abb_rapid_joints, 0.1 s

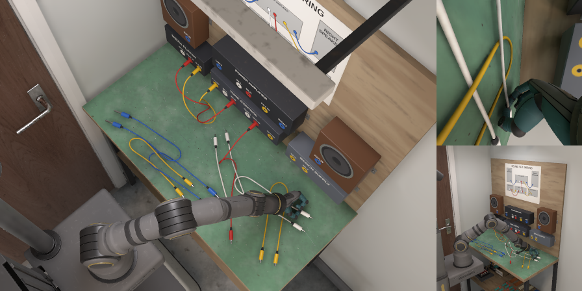R joints 36 47 14 96 31 -19 -92, 580 -275 2, 14 -67 -73, 98 20 1, 0, tips 15 27 90, 17 44 90, 6 37 62. Torso joints 538. Base. Camera 91 -425 1593, 26 28 -92, 74 -68 0
MoveAbsJ [35.9,46.6,14.2,95.5,30.5,-19.2,-91.9], vmax, fine, tool0;
g_MoveTo 0.4;
Set_thumb [14.6,27.1,90.0];
Set_index [17.0,43.6,90.5];
Set_middle [5.6,36.7,61.7];
Set_torso [538.5];
Set_base [0.0,0.0,0.0];

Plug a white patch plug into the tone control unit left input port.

MoveAbsJ [36.1,46.7,14.2,95.8,30.4,-19.2,-91.8], vmax, fine, tool0;
g_MoveTo 0.0;
Set_thumb [16.6,44.1,81.1];
Set_index [19.0,29.6,80.5];
Set_middle [5.6,36.7,58.7];
Set_base [0.1,-0.3,0.0];
